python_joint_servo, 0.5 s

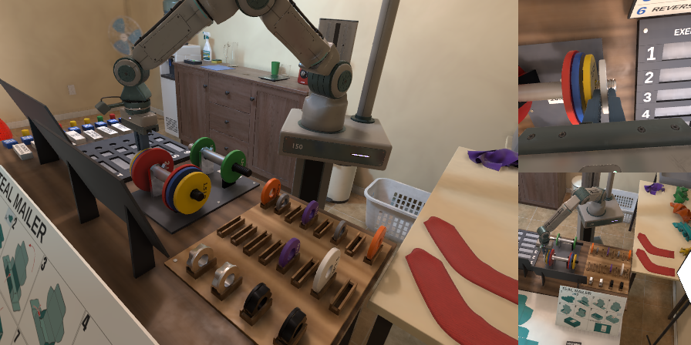R joints 39 51 -28 86 28 51 -49, 381 -489 114, -1 1 -100, -45 -89 0, 10. Torso joints 559. Base. Camera 1057 -20 471, -87 -16 -47, -22 97 7
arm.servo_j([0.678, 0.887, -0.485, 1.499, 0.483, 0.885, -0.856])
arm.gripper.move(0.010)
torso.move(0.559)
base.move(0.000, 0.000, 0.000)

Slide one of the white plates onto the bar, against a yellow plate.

arm.servo_j([0.680, 0.890, -0.485, 1.492, 0.482, 0.889, -0.855])
arm.gripper.move(0.025)
base.move(0.000, 0.000, 0.001)
